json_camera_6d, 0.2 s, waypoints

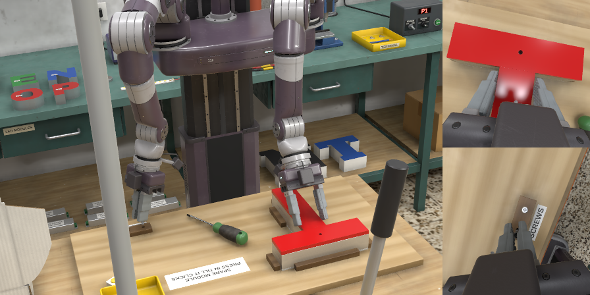R -202 168 1710, -16 95 26, -71 -29 64, 9. L 212 167 1633, 22 97 -11, -95 19 -25, 58. Base. Camera 1854, -5 -89 -46
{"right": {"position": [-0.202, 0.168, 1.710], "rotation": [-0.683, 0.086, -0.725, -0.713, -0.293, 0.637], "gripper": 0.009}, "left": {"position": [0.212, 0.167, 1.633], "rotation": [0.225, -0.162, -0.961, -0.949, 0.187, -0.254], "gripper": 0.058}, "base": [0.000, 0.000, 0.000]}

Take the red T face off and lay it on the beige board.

{"right": {"position": [-0.202, 0.171, 1.713], "rotation": [-0.682, 0.086, -0.726, -0.714, -0.292, 0.636], "gripper": 0.000}, "left": {"position": [0.212, 0.169, 1.634], "rotation": [0.224, -0.160, -0.961, -0.949, 0.187, -0.253], "gripper": 0.047}, "base": [0.000, 0.000, 0.000]}
